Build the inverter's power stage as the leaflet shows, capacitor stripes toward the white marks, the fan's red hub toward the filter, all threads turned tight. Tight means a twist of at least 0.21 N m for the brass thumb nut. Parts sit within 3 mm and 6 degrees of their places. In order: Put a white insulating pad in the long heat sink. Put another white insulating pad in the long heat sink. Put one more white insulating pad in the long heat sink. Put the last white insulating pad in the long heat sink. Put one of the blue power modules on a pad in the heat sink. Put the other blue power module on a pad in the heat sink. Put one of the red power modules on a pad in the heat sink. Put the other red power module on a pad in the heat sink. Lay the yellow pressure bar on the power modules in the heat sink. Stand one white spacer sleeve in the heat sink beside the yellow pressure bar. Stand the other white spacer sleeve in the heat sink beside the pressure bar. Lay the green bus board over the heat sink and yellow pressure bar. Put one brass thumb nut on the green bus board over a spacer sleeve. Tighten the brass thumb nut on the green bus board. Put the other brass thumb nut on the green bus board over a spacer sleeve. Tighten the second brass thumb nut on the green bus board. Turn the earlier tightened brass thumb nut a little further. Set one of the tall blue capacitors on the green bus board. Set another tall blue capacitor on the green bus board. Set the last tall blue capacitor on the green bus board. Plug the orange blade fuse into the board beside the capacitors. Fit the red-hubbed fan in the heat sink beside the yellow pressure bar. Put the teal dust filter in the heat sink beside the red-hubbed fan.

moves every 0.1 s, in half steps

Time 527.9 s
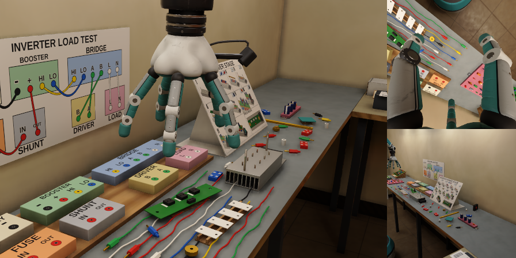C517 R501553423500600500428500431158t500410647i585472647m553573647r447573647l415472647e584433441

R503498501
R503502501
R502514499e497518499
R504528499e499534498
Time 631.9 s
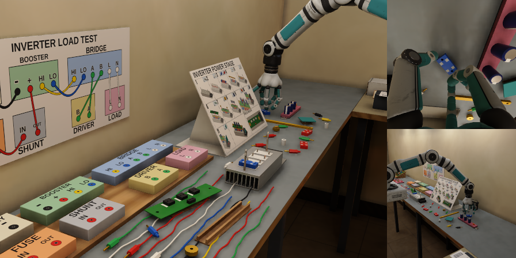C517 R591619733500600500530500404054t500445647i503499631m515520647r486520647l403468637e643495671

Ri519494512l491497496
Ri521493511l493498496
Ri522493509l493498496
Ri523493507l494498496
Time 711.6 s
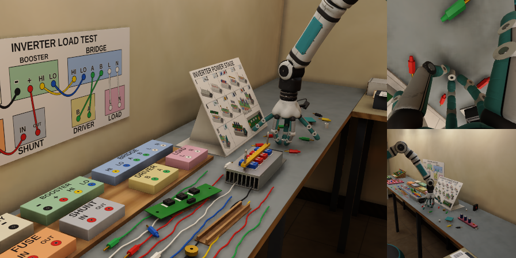C517 R590625631500600500467500406022t500481647i613463629m511516646r488516646l388464629e626481582

Rt500505500m497496500r503496500
Rt500505500m497496500r502496500
Rt500505500m497496500r502496500
Rt500505500m497496500r503496500
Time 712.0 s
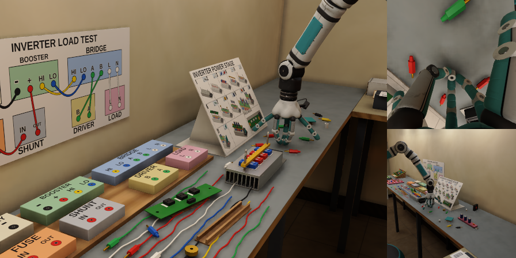C517 R590625631500600500467500406014t500486647i613463629m509513647r491513647l388464629e626481582

Rt500500499m500500499r502498500
R502500499t500504497i499500501m498496497r502498498l501500501
Rt500508495i495501504m496494496r503496496l503501503
Rt500510495i494502505m495493496r504494496l506502505
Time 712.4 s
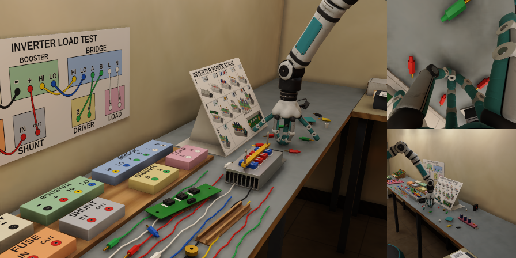C517 R590625631500600500467500406012t500487646i610464631m508512647r492512646l389464631e626481582

Ri494502505l506502505
Ri494502505m495493496l506502505
Ri494502505l506502505
Ri494502504r504494496l506502504
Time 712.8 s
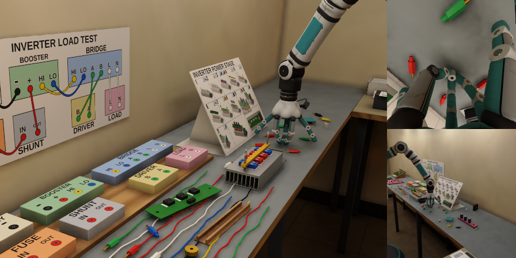C517 R590625631500600500467500406012t500487646i603466637m508512647r492511646l397467637e626481582

R501494497i494502504l506502504
R500478494501498502500i494502504l507502504
R496458489501494502500i493502504l507502504
R483440472500486500500t500507496i493502504m496493496r503496497l507502504
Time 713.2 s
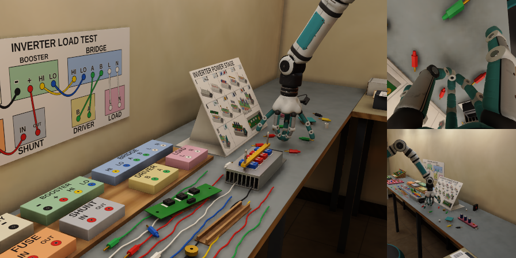C517 R589619630499600500470500405011t500487646i595469642m508512647r492511646l405469642e627477580

R471434453500478500500t500506497i494502503m497494497r502497498l506502503
R460436436502470499500
R458444426500466500500
R457452424500466500500r503496498
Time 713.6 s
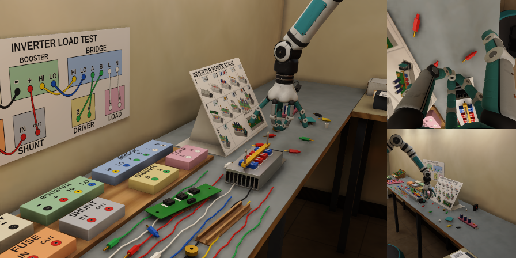C517 R580606615500600501493501400012t500487647i591470644m508512647r492512646l410471644e627467569

R458458426500464500500t500507496i499501501r503495497
R459462428497464499500m496493496l501500501
R460466430497464499500t500508496
R460468432500464500500i499500500
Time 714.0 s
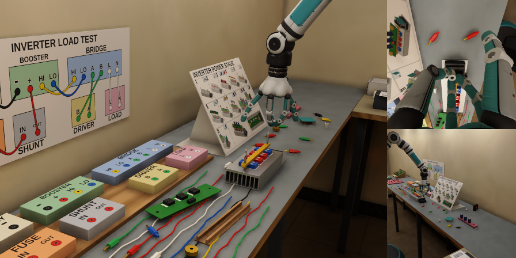C517 R571598600500600500520500402012t500487647i590471645m508512647r492511646l410471645e625461558

R461470434500464500500
R463472433498466501500
R461474434498466501500
R460474432500464500500
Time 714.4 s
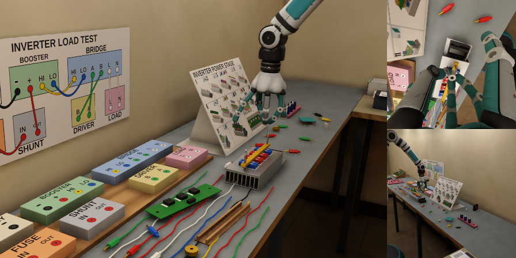C517 R562593585500600501545500411012t500487647i589471645m508512647r492511646l410471645e624457550

R458476433500464500500
R460478430498464501500
R461484427498464501500
R460490421500464500500
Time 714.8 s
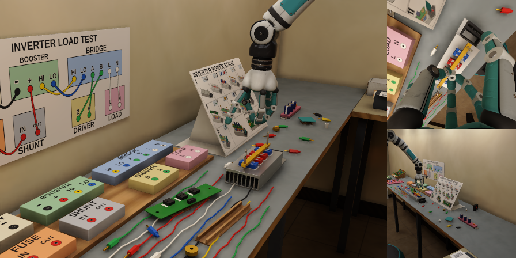C517 R553589569500600501567500426012t500487647i589471645m508512647r492511646l410471645e622456542

R461496417500466500500
R465506411498466501500
R470516408498466501500
R478524416498472501500t500508495m495492495
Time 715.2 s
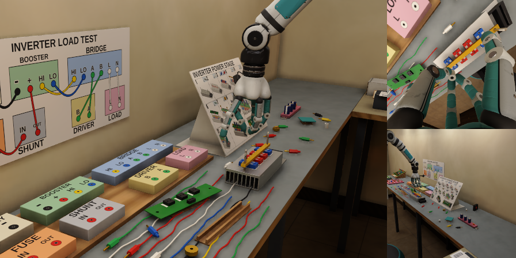C517 R546590552500600501582500443012t500487647i589471645m508512647r492511646l410471645e618457534

R485526429500478500500
R492524452500486500500r504495497
R497520471499492503500
R501510487
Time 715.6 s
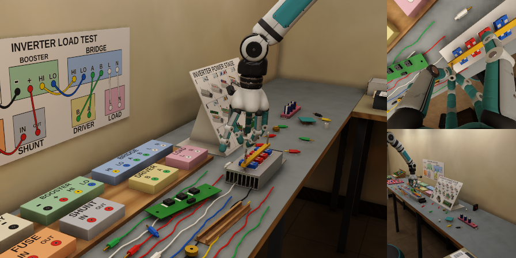C517 R543596540500600501589500454011t500487646i589471645m508512647r492512646l410471645e614460529

hold
R503498501500500500500
hold
hold
R503502503501500497500
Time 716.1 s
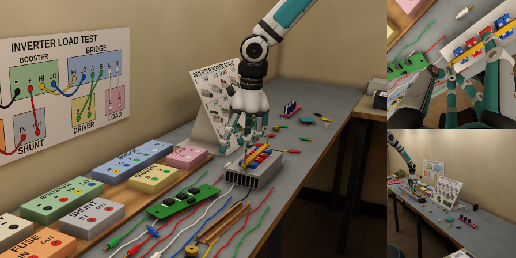C517 R543597540500600501589500454011t500487646i589471645m508512647r492512646l410471645e613460529

R506504504503500497500
R505504502
R503502501
R502506499
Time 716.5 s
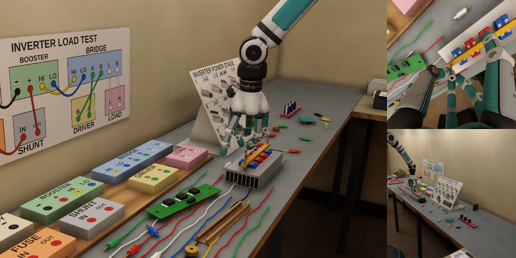C517 R544598540502600502589500454011t500487646i589471645m508512647r492512646l410471645e612461529

R502508499
R503508501
R503508501
R503508501
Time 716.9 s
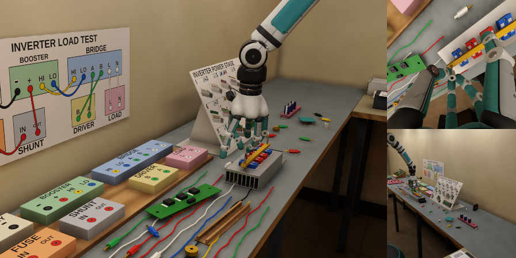C517 R544600540502600502589500454011t500487646i589471645m508512647r492512646l410471645e611462529

R503508501
R503508501
R503508501
R503508501r503494497
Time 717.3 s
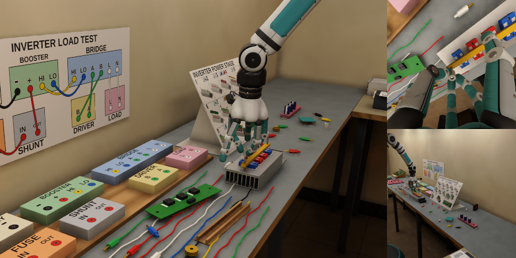C517 R544602540502600502589500454011t500487646i589471645m508512647r492512646l410471645e610463529

R503508501
R503508501
R502510499
R502510499
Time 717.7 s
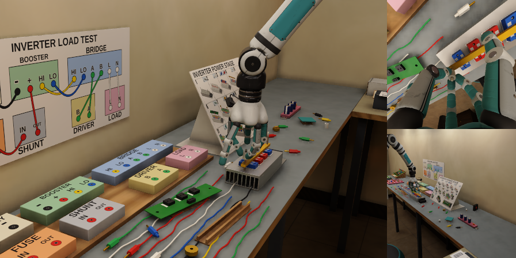C517 R544605540502600502589500454011t500487646i589471645m508512646r491511646l410471645e609464530

R503508501
R503506501
R503508501
R503508501
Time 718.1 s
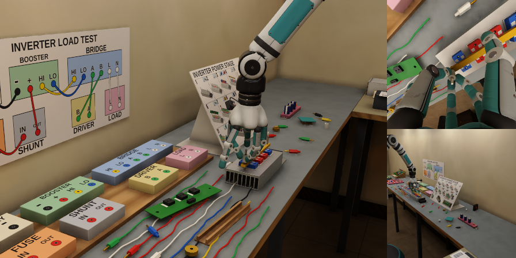C517 R544607540502600502589500454011t500487646i589471645m508512646r491511646l410471645e608466530

R503508501
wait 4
R503500501
Rt500504498m498496498r502497498
Rt500499500m500499500r501500500
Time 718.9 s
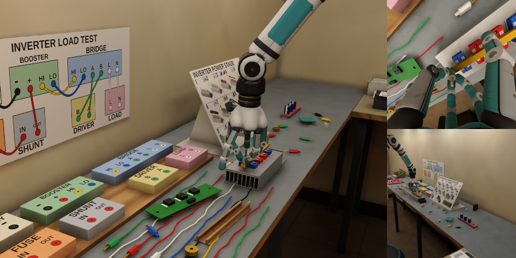C517 R544608540502600502589500454012t500487646i589471645m508512646r492511646l410471645e607466530

Rm500501500r500501500
Rm500501500r499501500
Rt500499500m501501500
Rm501501500r499501500
Rt500496500m503503500r497503500
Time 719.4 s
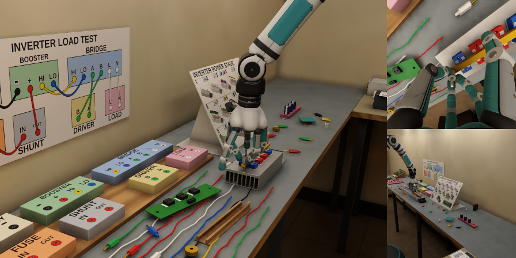C517 R544608540502600502589500454015t500485647i589471645m509513647r491512646l410471645e607466530

hold
Rt500497500i510497495r499502500l490497495
Ri513496492l485495491
Rt500499500i513496492r500501500l484495489
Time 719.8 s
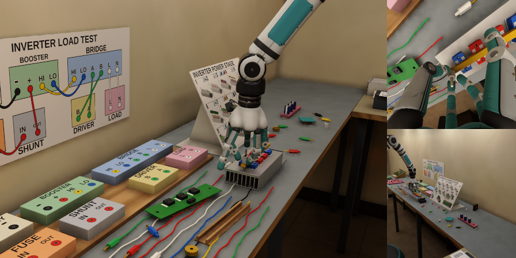C517 R544608540502600502589500454022t500481647i595469642m512516647r489515646l405469643e607466530

Ri512496491l487496490
Ri509497494l491497493
Ri507498495l494498495
Ri505498496
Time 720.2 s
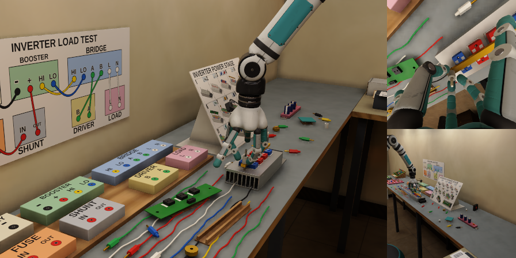C517 R544608540502600502589500454023t500480647i611464631m512516647r488516646l388463630e607466530

hold
hold
R505498502
hold
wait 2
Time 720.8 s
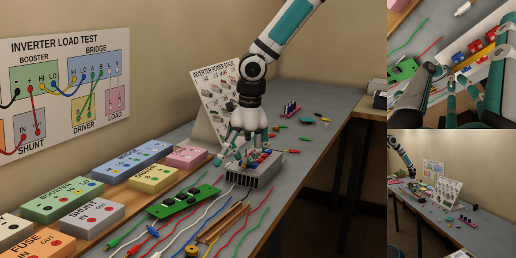C517 R544608540501600502589500454023t500480647i612463630m512516647r488516646l387463629e607466530

R503476501t500497500m501502500r498502501
R503456501
R504448505t500498500r499502500
R507454512500504500500
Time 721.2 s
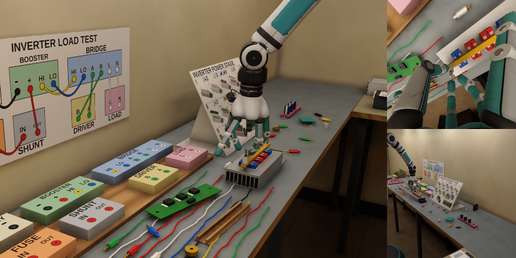C517 R544600541501600502589500454028t500478647i612463630m513518647r487518647l387463629e611462530

R513462534500512500500
R526472556500520500500
R540476575500528500500
R553476585500536500500
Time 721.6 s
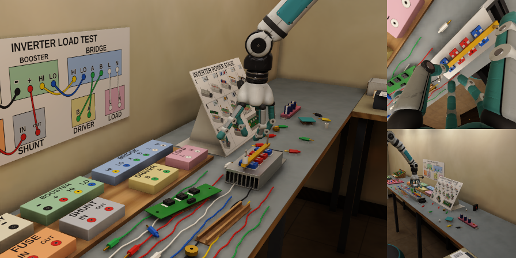C517 R550594554502600502579500439028t500478647i612463630m513518647r487518646l387463629e617458534

R563480585500542500500
R571486582500546500500
R578492577500548500500
R580498574500550500500
